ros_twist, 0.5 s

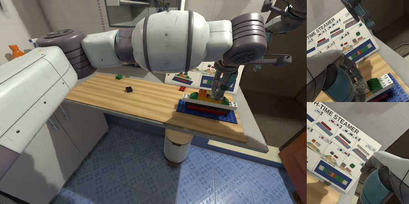R 851 -297 213, 0 0 -100, 99 -10 0, 85, tips 21 -14 152, 22 130 152, 9 55 93. L 725 -162 115, 5 -2 -100, -99 12 -5, 25, tips 21 -33 153, 34 -78 155, 9 -78 154. Base. Head 11 38. Camera 262 17 389, 78 16 -61, 20 -98 0

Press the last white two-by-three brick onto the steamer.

right_twist: {linear: {x: 0.000, y: 0.000, z: 0.000}, angular: {x: 0.00, y: 0.00, z: 0.00}}
right_gripper: {position: 0.085}
right_thumb: {thumb_x: 0.000, thumb_y: 0.000, thumb_z: 0.000}
right_index: {index_x: 0.000, index_y: 0.000, index_z: 0.000}
right_middle: {middle_x: 0.000, middle_y: 0.000, middle_z: 0.000}
left_twist: {linear: {x: 0.000, y: -0.001, z: -0.020}, angular: {x: 0.00, y: 0.00, z: 0.00}}
left_gripper: {position: 0.010}
left_thumb: {thumb_x: 0.000, thumb_y: 0.000, thumb_z: 0.000}
left_index: {index_x: 0.000, index_y: 0.000, index_z: 0.000}
left_middle: {middle_x: 0.000, middle_y: 0.000, middle_z: 0.000}
cmd_vel: {linear: {x: 0.000, y: 0.000}, angular: {z: 0.000}}
head: {pan: 0.00, tilt: 0.00}
